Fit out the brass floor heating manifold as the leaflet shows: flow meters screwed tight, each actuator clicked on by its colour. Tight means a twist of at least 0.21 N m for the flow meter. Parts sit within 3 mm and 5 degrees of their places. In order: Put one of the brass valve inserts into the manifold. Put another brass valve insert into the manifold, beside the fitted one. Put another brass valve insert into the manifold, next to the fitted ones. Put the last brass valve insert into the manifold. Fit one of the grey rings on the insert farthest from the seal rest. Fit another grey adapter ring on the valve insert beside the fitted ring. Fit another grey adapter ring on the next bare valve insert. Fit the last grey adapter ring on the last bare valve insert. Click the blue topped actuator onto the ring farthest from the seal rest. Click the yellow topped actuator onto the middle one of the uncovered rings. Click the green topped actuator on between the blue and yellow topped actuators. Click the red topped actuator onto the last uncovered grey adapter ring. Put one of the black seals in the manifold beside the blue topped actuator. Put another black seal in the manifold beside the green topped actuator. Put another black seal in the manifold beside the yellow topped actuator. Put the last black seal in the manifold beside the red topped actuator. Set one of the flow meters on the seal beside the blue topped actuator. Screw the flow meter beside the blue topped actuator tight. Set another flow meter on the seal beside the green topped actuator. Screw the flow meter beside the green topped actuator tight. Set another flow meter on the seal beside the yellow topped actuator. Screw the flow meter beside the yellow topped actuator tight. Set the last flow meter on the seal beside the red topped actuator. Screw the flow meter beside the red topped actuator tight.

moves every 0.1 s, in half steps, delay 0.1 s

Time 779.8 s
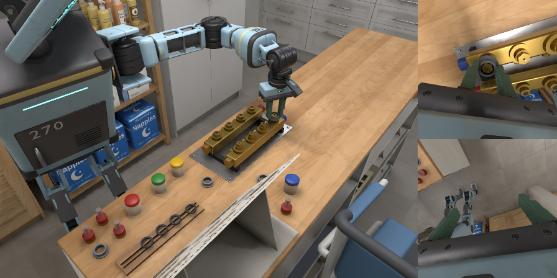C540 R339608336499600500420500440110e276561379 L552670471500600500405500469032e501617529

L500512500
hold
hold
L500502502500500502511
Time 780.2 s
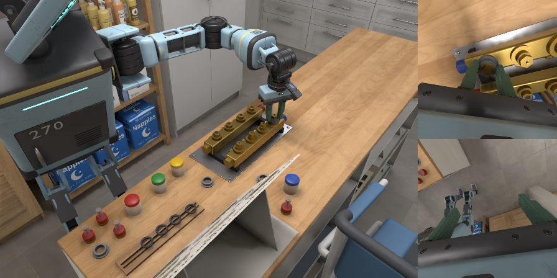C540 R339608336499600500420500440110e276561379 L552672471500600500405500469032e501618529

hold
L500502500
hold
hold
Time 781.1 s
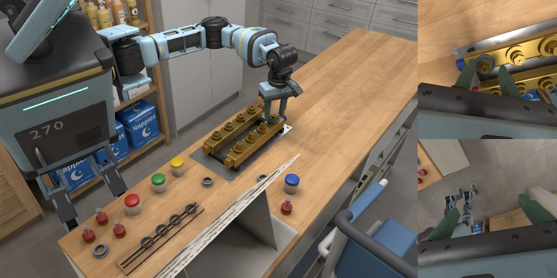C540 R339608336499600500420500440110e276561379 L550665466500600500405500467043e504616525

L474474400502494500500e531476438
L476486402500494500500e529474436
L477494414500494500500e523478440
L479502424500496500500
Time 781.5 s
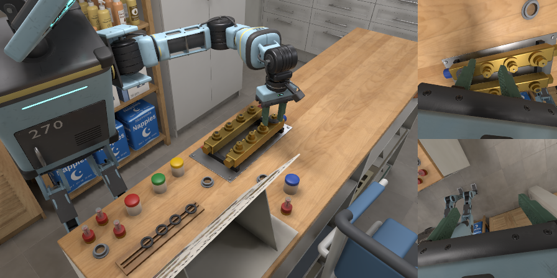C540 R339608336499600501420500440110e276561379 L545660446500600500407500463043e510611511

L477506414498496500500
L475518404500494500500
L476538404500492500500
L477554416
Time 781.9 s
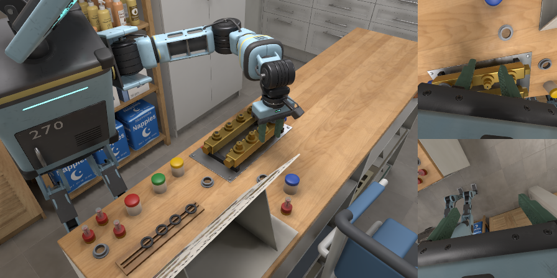C540 R339608336499600500420500440110e276561379 L540662426500600501409500459043e513610496

L485562446498496498500
L494558474498496498500e502510478
L500538494500496500500
L500514498
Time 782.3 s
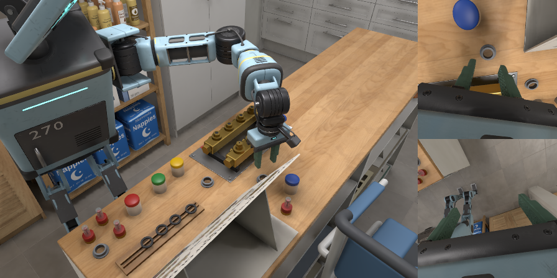C540 R339608336499600500420500440110e276561379 L537675416500600500410500456043e514612488

hold
hold
hold
L500528500
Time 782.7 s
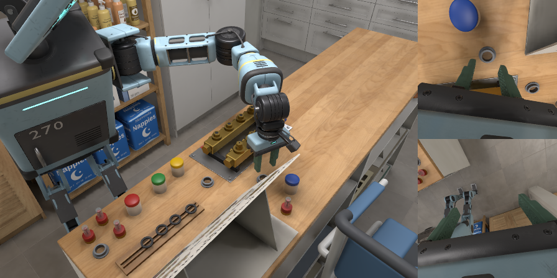C540 R339608336499600500420500440110e276561379 L537675416500600500410500456043e514612488

L500554500
L498556502
L500540500
L500532500
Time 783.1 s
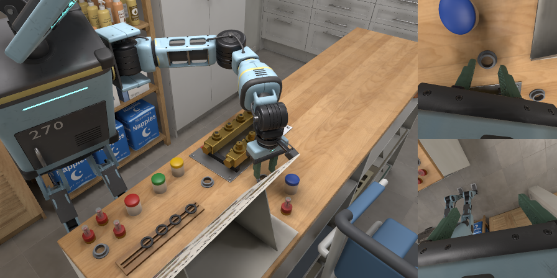C540 R339608336499600500420500440110e276561379 L537685416500600500410500456043e514616487

L500528500
L500516500
hold
hold
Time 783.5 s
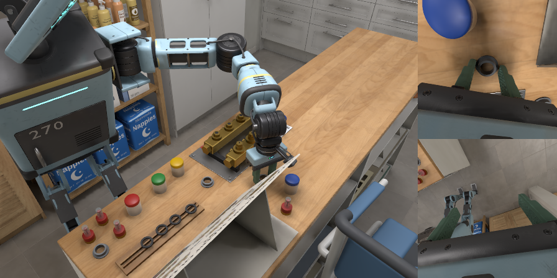C540 R339608336499600500420500440110e276561379 L537690416500600500410500456043e514617487

L500500500500500500460
L500500500500500500460
L500500500500500500460
L500500500500500500468
hold
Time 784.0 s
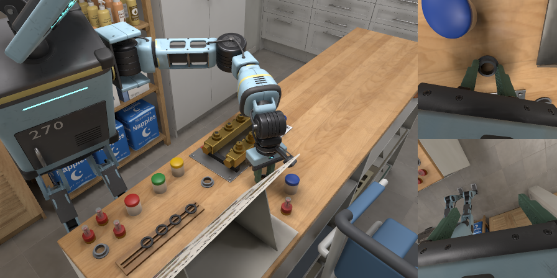C540 R339608336499600500420500440110e276561379 L537690416500600500410500456031e514617487

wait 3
L500466508500498500500
L502432520500496500500
L503418542498494500500
L505424566500494500500
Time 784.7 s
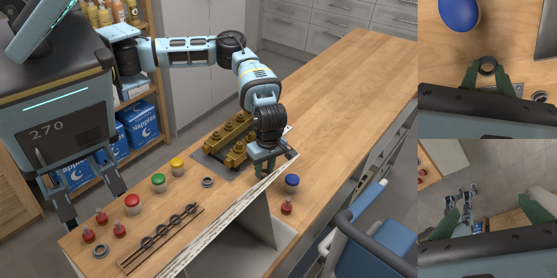C540 R339608336499600500420500440110e276561379 L537680419500600500411500454031e514614493

L507434580500494500500
L509446584502496502500
L509460580502496502500
L507470576500496500500
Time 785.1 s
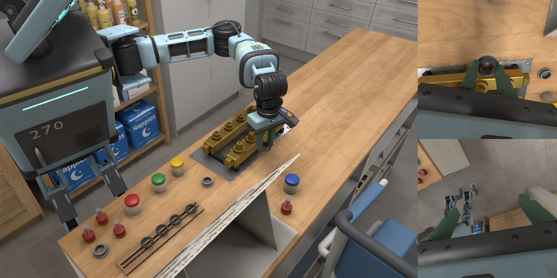C540 R339608336499600500420500440110e276561379 L539666438500600500413500450031e510613509

L507474584500494500500
L509476590500494500500
L507496574502496500500
L503512548502496500500
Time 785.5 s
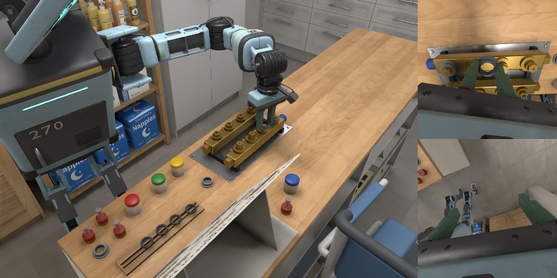C540 R339608337499600500420500440110e276561379 L541662456501600499415500447031e505615523

L502514522
L502508508
hold
hold
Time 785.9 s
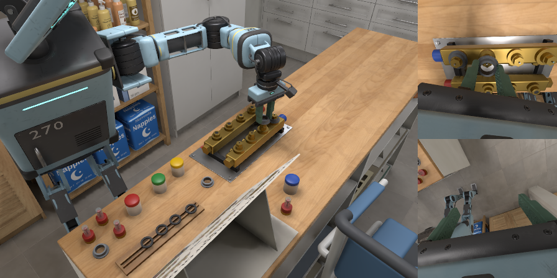C540 R339608336499600500420500440110e276561379 L541664459500600500416500446031e503616525

L500500500
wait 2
L500508500
L498514500
L500518500
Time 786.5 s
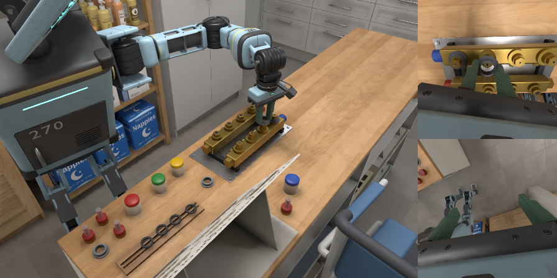C540 R339608336499600500420500440110e276561379 L541666459500600500416500446031e503616525

L500520500
L500522500
L500520500
L500520500
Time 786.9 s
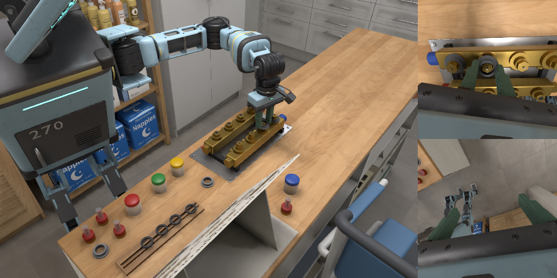C540 R339608336499600500420500440110e276561379 L541670459500600500416500446031e503617526

L500520500
L500512500
hold
hold
L500502500500500502512
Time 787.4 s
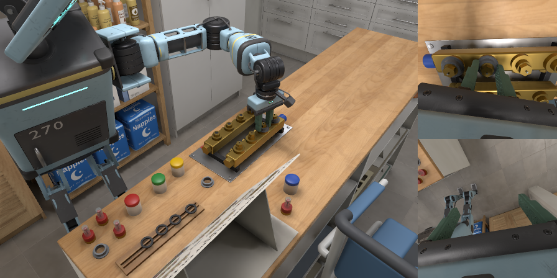C540 R339608336499600500420500440110e276561379 L541672459500600500416500446031e503617526

hold
L500502500
hold
hold
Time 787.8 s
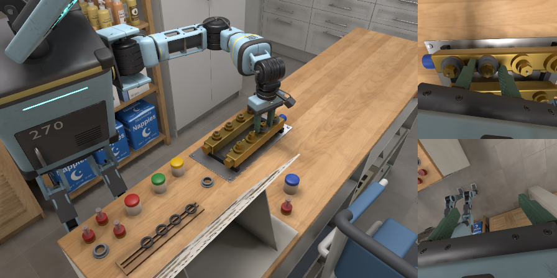C540 R339608336499600500420500440110e276561379 L541673459500600500416500446043e503617525

hold
L494470494
L484442486
L465438465
L445450447
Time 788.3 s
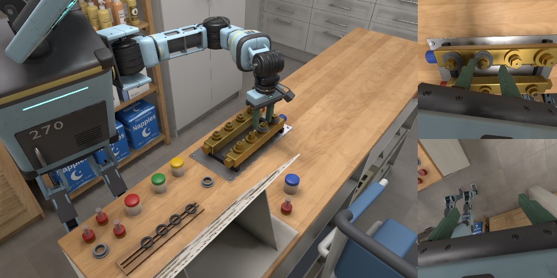C540 R339608336499600500420500440110e276561379 L535662454500600500416500446043e504616524

L431470435
Re500500502 L427488431e519480460
L431500435500498500500
L437502441
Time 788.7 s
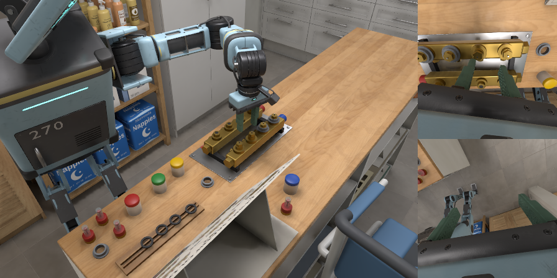C540 R339608336499600500420500440110e276561380 L522659441500600500416500445043e508612516

L439510445
L439514443
L435520439
L429526433e517486432
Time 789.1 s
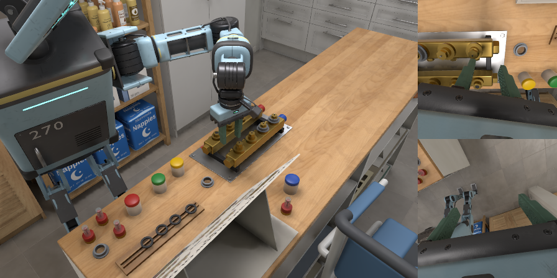C540 R339608336499600500420500440110e276561380 L506663427500600500416500445043e512610505

L429534433
L435542439
L455548457
L474548478
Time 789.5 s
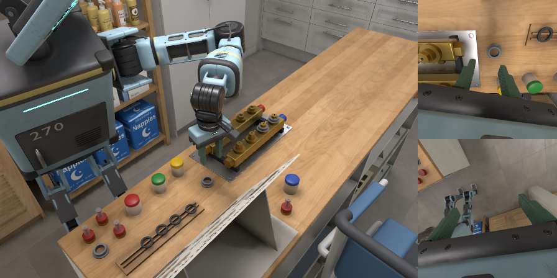C540 R339608336499600500420500440110e276561380 L495671416500600500416500445043e514610490

L490532490500498500500
L496514496
hold
hold
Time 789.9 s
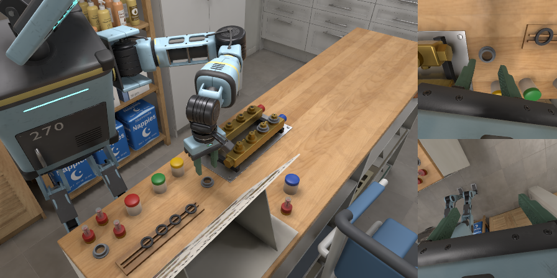C540 R339608336499600500420500440110e276561380 L493675414500600500417500444043e514611487

hold
L502528502
L502554502
L500554500
L500540500
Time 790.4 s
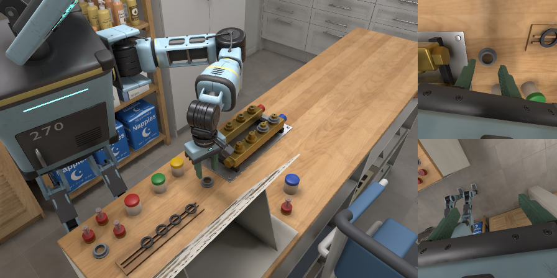C540 R339608336499600500420500440110e276561380 L494683415500600501417500444043e515615487

L500534500e500506498
L500528500
L500516500
hold
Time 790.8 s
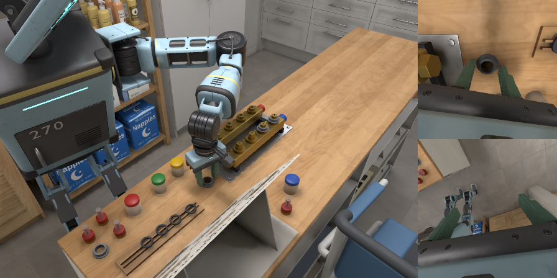C540 R339608336499600500420500440110e276561380 L494689414500600500417500444043e514616486

L500500500
L500498500498500500460
L500500500500500500460
L500500500500500500462
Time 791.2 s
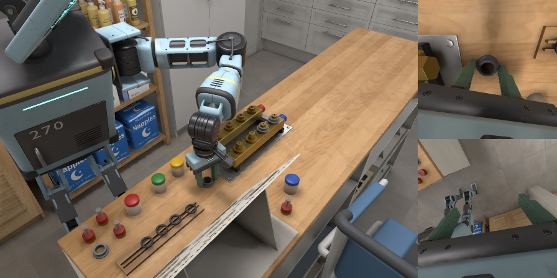C540 R339608336499600500420500440110e276561380 L494689415500600500417500444032e514616486

hold
hold
hold
L502468500
L506434504
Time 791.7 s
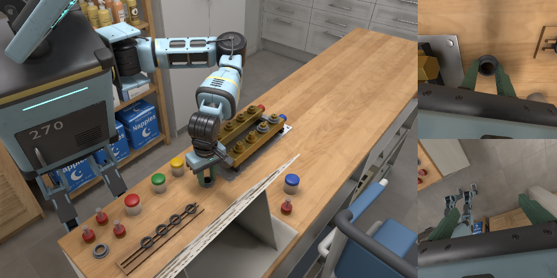C540 R339608336499600500420500440110e276561380 L494689415500600500417500444031e514615487

L514412512500502500500
L524410522
L541418537
L555434549e489480558
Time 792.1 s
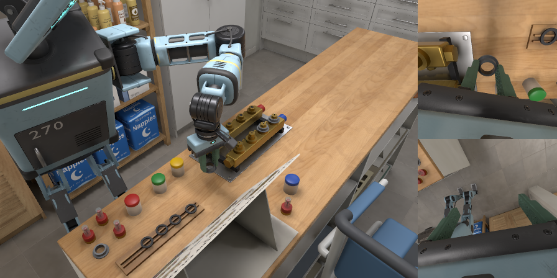C540 R339608336499600500420500440110e276561380 L498670418500600499416500445031e513610495

L563456557e487490564
L565476557e487506562
L561492555
L559496553500502500500
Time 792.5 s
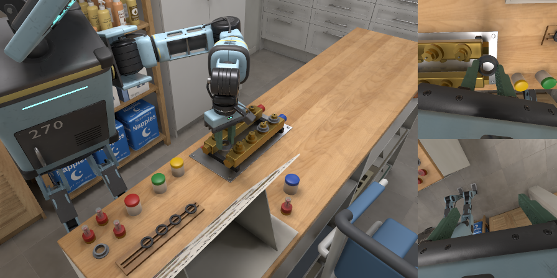C540 R339609336499600501420500440110e276561380 L511662430500600500416500445031e511611508

L565500559
L569506563
L561508555
L545510541
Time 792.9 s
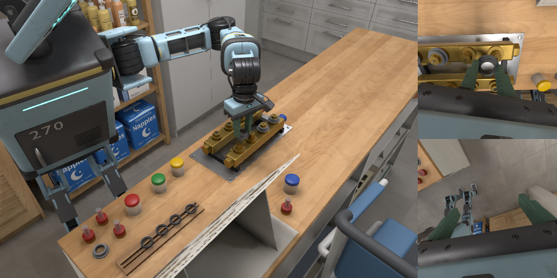C540 R339608336499600500420500440110e276561380 L525663443499600499416499446031e507614518

L526508522
L510504508
hold
hold
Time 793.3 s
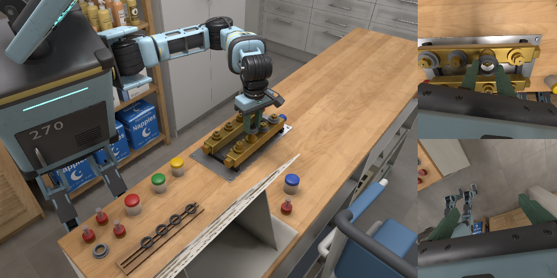C540 R339608336499600500420500440110e276561380 L530664447500600500416500446031e506615520

hold
hold
L500500500
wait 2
L500508500
L500514500
L500518500
L500520500
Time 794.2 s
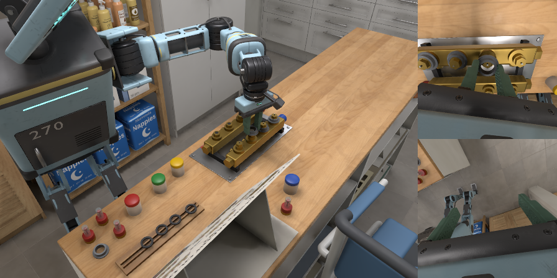C540 R339608336499600500420500440110e276561380 L530667447500600500416500446031e506615520

L500520500
L500520500
L500520500
L500520500
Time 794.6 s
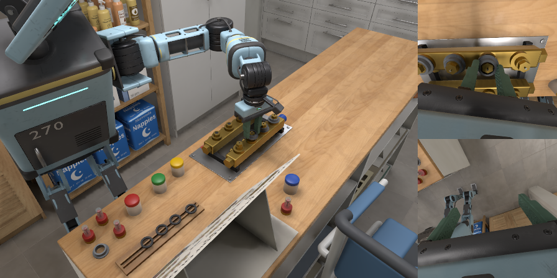C540 R339608336499600500420500440110e276561380 L530671447500600500416500446031e506616520

L500512500
hold
hold
L500502500500500500512
hold
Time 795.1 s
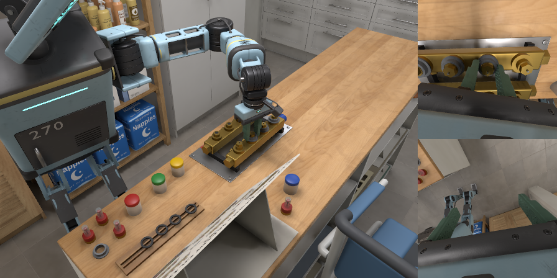C540 R339608336499600500420500440110e276561380 L530672447500600500416500446031e506616520

hold
hold
L500500500
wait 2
L492468492
L480438482
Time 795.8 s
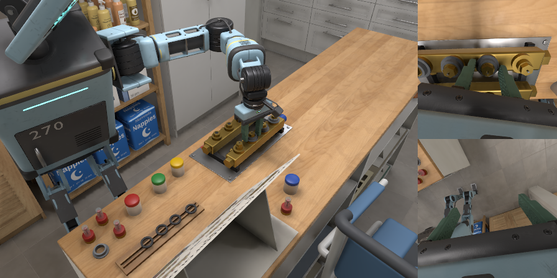C540 R339608336499600500420500440110e276561380 L530672447500600500416500446043e506616520

L457436461
L435452445e519474460
L421472433e519472446
L417488427e521474436
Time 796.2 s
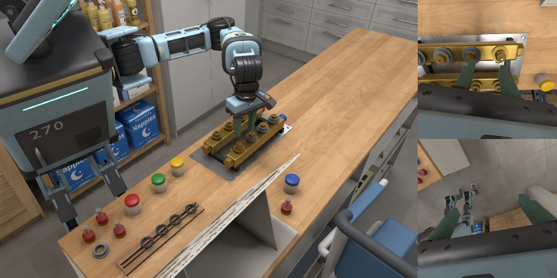C540 R339608336499600500420500440110e276560380 L519660438500600500416500446043e509611512

L413504427
L415508427
L415512427
L415512427
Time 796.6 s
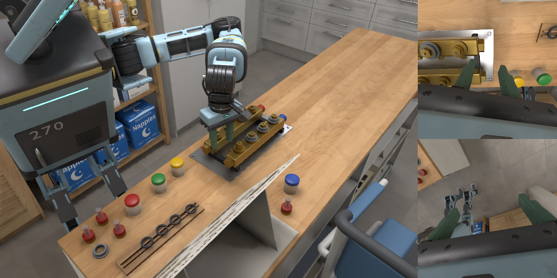C540 R339608336499600500420500440110e276561380 L501660422500600500416500446043e513607495

L413512427e503480404
L415510427500498500500
L415510429
L415510429
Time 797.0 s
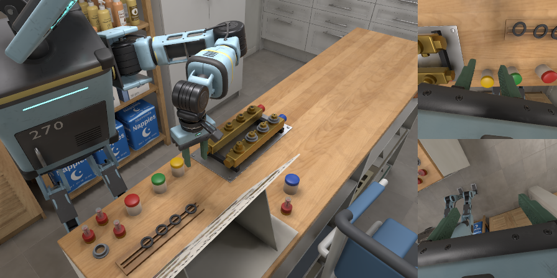C540 R339608336499600500420500440110e276561380 L482663406500600500416500445043e513604473

L415506427e476490396
L415504427e468486397
L415502427
L415502427
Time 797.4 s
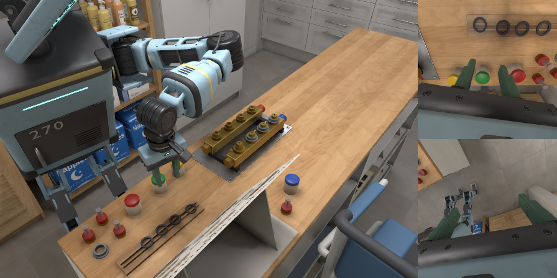C540 R339608336499600500420500440110e276561380 L464664390500600501416500445043e506602450

L415502427
L415502427
L415504427
L415510429e427502419
